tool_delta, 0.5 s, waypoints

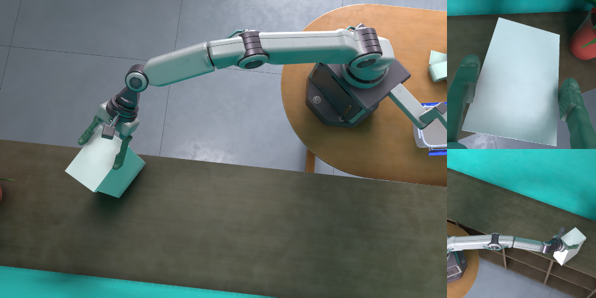R -291 942 191, -51 61 -61, -81 -10 57, 86. Camera 1200, 0 98 20, 100 0 0

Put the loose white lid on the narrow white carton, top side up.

R489503506506507509497
